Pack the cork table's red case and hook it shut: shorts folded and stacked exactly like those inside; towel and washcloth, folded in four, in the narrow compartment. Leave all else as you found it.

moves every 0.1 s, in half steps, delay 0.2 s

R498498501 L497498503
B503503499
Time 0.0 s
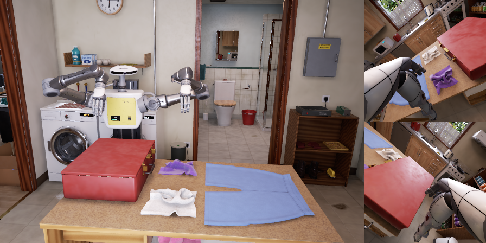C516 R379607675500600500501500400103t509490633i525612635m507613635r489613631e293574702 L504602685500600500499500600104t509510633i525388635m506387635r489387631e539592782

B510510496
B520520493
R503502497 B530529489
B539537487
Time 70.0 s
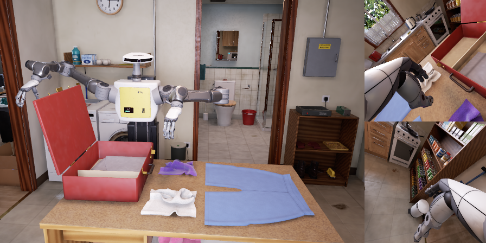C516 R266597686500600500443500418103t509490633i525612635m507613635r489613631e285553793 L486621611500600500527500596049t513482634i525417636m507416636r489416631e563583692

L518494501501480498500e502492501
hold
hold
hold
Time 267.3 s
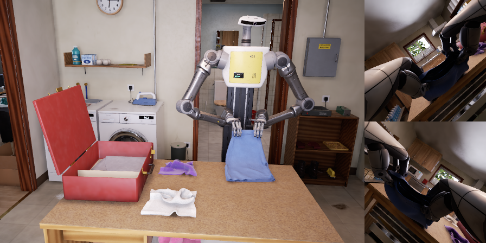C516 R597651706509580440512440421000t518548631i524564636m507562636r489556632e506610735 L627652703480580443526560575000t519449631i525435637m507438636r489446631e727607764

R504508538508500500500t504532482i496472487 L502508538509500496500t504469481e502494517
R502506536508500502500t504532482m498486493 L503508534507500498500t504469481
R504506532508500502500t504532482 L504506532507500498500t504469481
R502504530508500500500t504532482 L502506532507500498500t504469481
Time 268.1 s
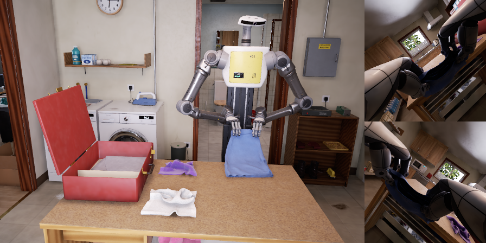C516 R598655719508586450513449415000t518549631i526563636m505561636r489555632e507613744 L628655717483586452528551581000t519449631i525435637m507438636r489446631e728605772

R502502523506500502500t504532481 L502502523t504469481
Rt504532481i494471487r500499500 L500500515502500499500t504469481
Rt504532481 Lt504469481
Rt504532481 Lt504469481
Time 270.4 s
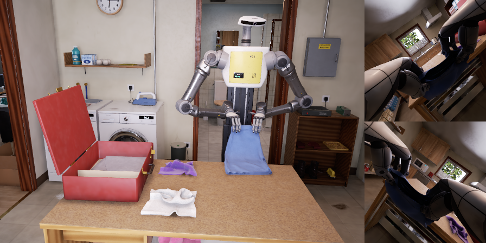C516 R598647719508588452514452413000t518548632i527562637m507561636r489554631e505613748 L628647717484587454528549583000t519449631i525435637m507438636r489446631e729604774

R496472470t504534480r500499500 L498472470t504469481e501504482
R496470468502500501500t504534480 L497470466502500499500t504469481e497506482
R497468466504500501500t504534480 L495468465t504469481
R496468463504500501500t504534480 L496468463505500497500t504469481
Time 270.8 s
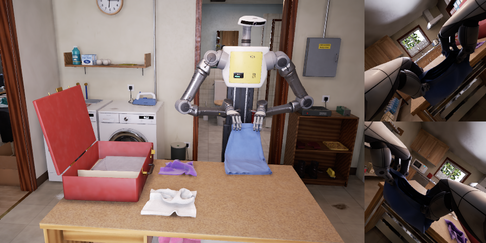C516 R597642713509587451513451414000t518548632i527562637m507561636r489553631e504611743 L628642710483587453528550582000t519449631i525435637m507438636r489446631e729605769

R496468463504500501500t504534480e496490468 L496468462t504469481
R496468462504500501500t504534480e498490464 L498468462504500499500t504469481
R496468462504500501500t504534480e498490468 L498468464504500499500t504469481
R496468462504500501500t504534480e498488470 L496468463504500499500t504469481
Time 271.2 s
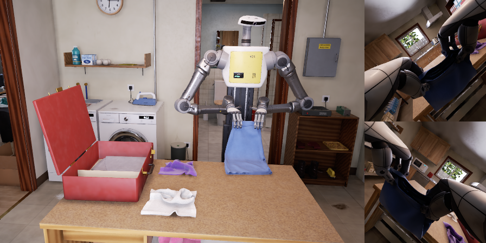C516 R596635705508589454514454412000t518548632i527562637m507561636r489553632e503609737 L627635703485589456529546584000t519449631i525435637m507438636r489446631e727608765

R496468463504500501500t504534480e498486470 L496468462503500497500t504469481
R496468462504500501500t504534480e496486468 L497470460503500497500t504469481
R495472459506500502500t504534480e497484466 L495472457505500497500t504469481
R496474453510500503500t504534480e496482462 L496474453509500496500t504469481
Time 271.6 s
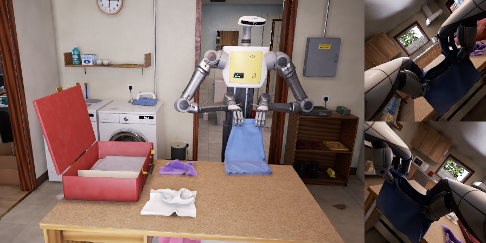C516 R596629697507590458514457411000t518548632i527562637m507561636r489553631e502606731 L626629694485590459530543585000t519449631i525435637m507438636r489446631e724610757

R495476451512500501500t504534480e497478460 L495476451511500497500t504469481
R495476449512500501500t504534480e497476458 L495476449511500497500t504469481
R495478449510500503500t504534480e497476458 L495478451512500495500t504469481
R495476451510500503500t504534480e497474458 L495476451510500494500t504469481
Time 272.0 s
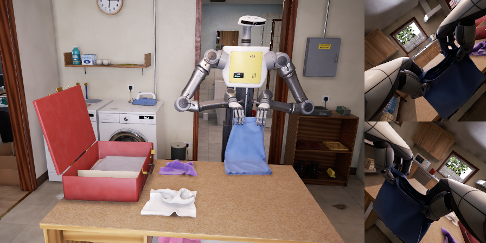C516 R595625687506593464514464408000t518548632i527562637m507561636r489553631e502602723 L625625684487593466530537588000t519449631i525435637m507438636r489446631e720612745

R495480451510500501500t504534480e495472459 L495480451510500494500t504469481
R495484451512500501500t504534480 L495484451512500495500t504469481
R496492453514500502500t504534480 L494492453514500495500t504469481
R496500453514500502500t504534480 L494500453514498495500t504469481
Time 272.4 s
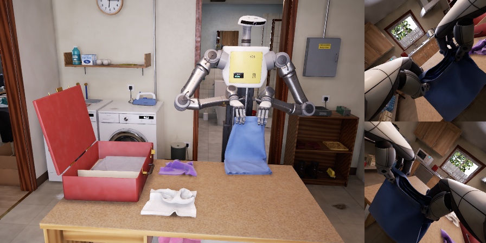C516 R594621677505596472515472405000t518548632i527562637m507561636r489553631e501597715 L624621674490596473532528590000t519449631i525435637m507438636r489446631e715613731

R496508455514500502500t504534480e494472469 L496508455514498495500t504469481
R496514455514500502500t504534480 L496514455514500495500t504469481
R495514457516500502500t504534480 L495518457514500494500t504469481e491484450
R497518460516500502500t504534480 L495518457514500494500t504469481
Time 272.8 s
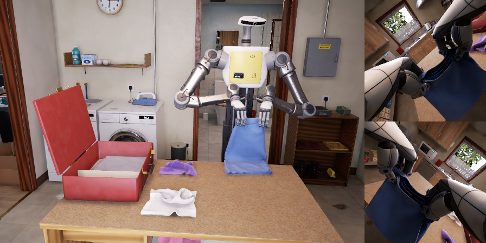C516 R593622668504598481515481403000t518548632i527562637m507561636r489553631e501593710 L623622665493598482532519593000t519449631i525435637m507438636r489446631e712612723

R496518462513500504500t504534480 L496518462514500495500t504469481
R497522466512498501500t504534480 L497522466512500495500t504469481
R496522468512498501500t504534480 L498524470512500495500t504469481
R496524470512500501500t504534480 L498524470511500497500t504469481
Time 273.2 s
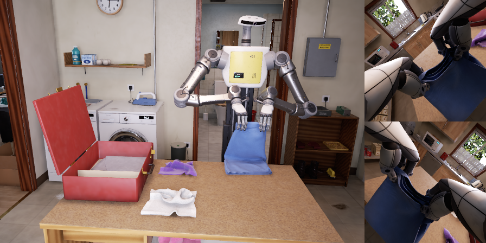C516 R592627659501600493515493401000t518548632i527562637m507561636r489553631e501589704 L623627656497600494533506594000t519449631i525435637m507438636r489446631e709609713

R497524472512500501500t504534480 L497524472511500497500t504469482
R497524472512500503500t504534480e508488479 L497524472511500497500t504469482
R498524470512500503500t504534480e508486479 L498524470509500496500t504469481m498516492
R498526470512500501500t504534480e510488480 L498526470510500494500t504469481
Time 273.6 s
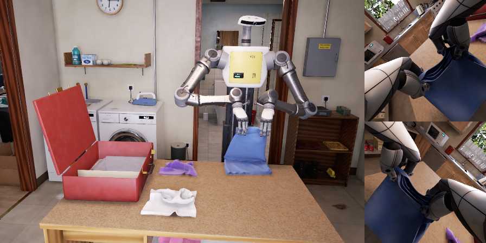C516 R592632653500600503516503401000t518548632i527562637m507561636r489553631e503587701 L622632650500600503533497594000t519450631i525435637m507438637r489446631e707607708

R498524470510500501500t504534480 L497524472512500495500t504469482
R497524472510500501500t504534480 L497526472512500495500t504468481
R497526474510500503500t504534480 L497526472509500496500t504468481
R497526474510500503500t504534480 L497526474509500496500t504468481
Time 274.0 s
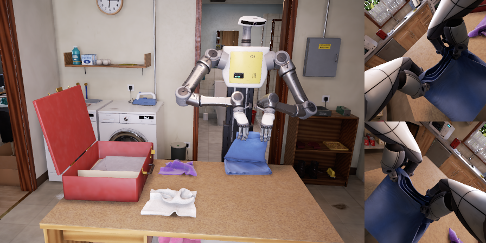C516 R592637647499599510516510402000t518548632i527562637m507561636r489553631e504585698 L622637645503599510533490594000t519450631i525435637m505439637r489446631e704606704

R497526472510500503500t504534480 L497526474509500498500t504468481
R497526472510500501500t504534480 L497526472509500498500t504468481
R499526475508500500500t504534480 L499528475507500496500t504468481
R497526474508500500500t504534480 L497526474507500496500t504468481
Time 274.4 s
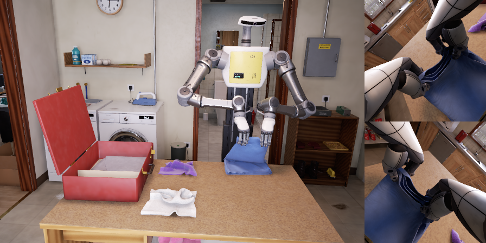C516 R591644641497598519515519403000t518548632i527562637m507561636r489553631e508584695 L621644638506598518532481593000t519450631i525435637m505439637r489446631e700605699

R497526474508500502500t504534480 L497526474507500498500t504468481
R497526474510500503500t504534480 L497528474509500496500t504468481
R499528475510500503500t504534480 L499528475507500496500t504468481
R499526475509500505500t504534480 L499526475508498494500t504468481
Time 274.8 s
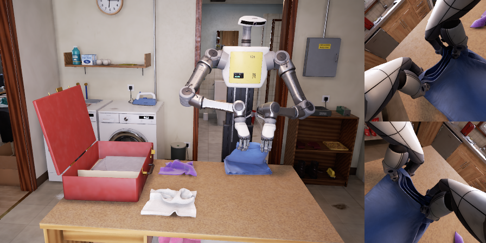C516 R590649636497597524516524404000t518548632i527562637m507561636r489553631e511584693 L620649633507597524532475591000t519450631i525435637m505439637r489446631e697604696

R500518484t504534480 L498516483t504468481
Rt504534480 Lt504468481
Rt504534480 L499498502t504468481
Rt504534480 Lt504468481
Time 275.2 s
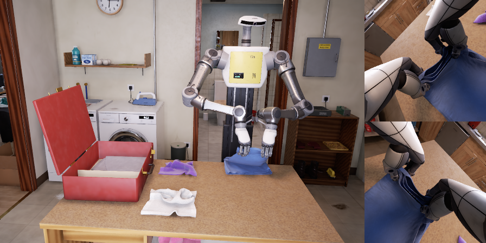C516 R590655631497595531517531406000t518548632i527562637m507561636r489553631e515584691 L620655628508595529532470590000t519450631i525435637m505439637r489446631e694603693

Rt504534480 L499498504t504468481
Rt504534480 Lt504468481
R500498500501502504500t504534480 Lt504468481
Rt504534480 Lt504468481e496488484
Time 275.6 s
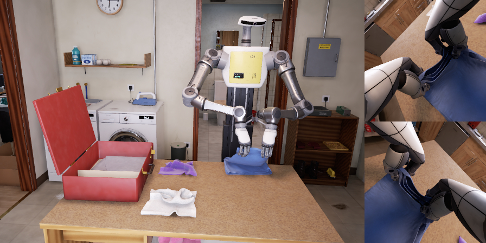C516 R590654631497595530517530406000t518548632i527562637m507561636r489553631e515584691 L620655628508595529532470590000t519450631i525435637m505439637r489446631e694603693

Rt504534480 Lt504468481e509468467
Rt504534480 Lt504468481e524448451
Rt504534480 Lt504468481e527434439
Rt504534480 Lt504468481e521428437
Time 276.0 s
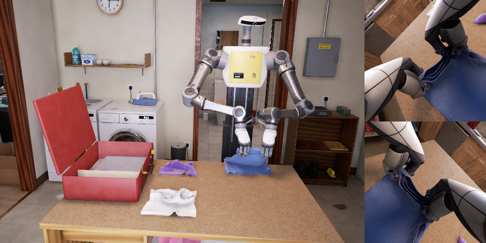C516 R590654631498595530516530406000t518548632i527562637m507561636r489553631e515584691 L620655628508595529532470590000t519450631i525435637m505439637r489446631e697597688

Rt504534480 Lt504468481e515424440
Rt504534480 Lt504468481e506422441
R501504498t504534480 L499504496502498494500t504468481e492440452
R499514487504502507500t504534480 L499514487504498493500t504468481
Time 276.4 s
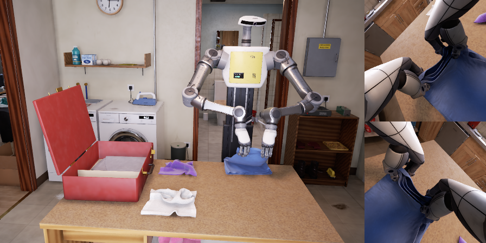C516 R590654631498595530516530406000t518548632i527562637m507561636r489553631e515584691 L620655628508595529532470590000t519450631i525435637m505439637r489446631e703582677

R497522481508502508500t504534480e534492476 L499522481507498491500t504468481
R496524478508502508500t504534480e538490475 L498524479507498491500t504468481
R496526478508502510500t504534480e541494478 L496524478505498489500t504468481
R496526478508502510500t504534480m499484492e546498477 L496524478505498489500t504468481
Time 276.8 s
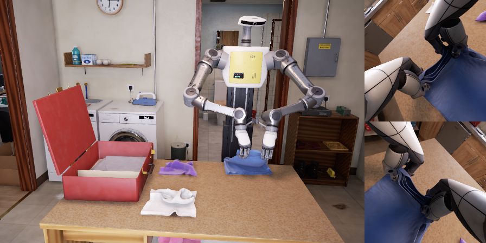C516 R590657628497594533516533407000t518548632i527562637m507561636r489553631e517584689 L620657626508594532532467589000t519450631i525435637m505439637r489446631e701579674

R498524479507504512500t504534480e550498477 L496524478506498487500t504468481
R498524479507504512500t504534480r500499500e552496477 L498522479506496487500t504468481
R497524481506504514500t504534481 L497524481506496485500t504468481
R497526481508504515500t504534481 L497524481504496485500t504468481
